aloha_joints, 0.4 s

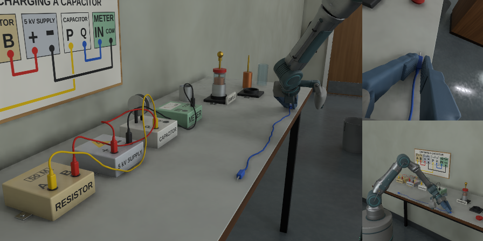R joints 19 33 109 -88 38 -56, 580 -348 869, 24 -73 -64, -94 -35 5, 10. Torso joints 57. Base. Camera -41 943 1237, 66 -69 -31, -72 -69 1
[0.328, 0.578, 1.905, -1.532, 0.665, -0.978, 0.12, 0.057, 0.000, 0.000, 0.000]

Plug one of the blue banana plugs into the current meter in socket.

[0.328, 0.539, 1.895, -1.470, 0.667, -1.056, 0.00, 0.057, 0.000, 0.000, 0.000]
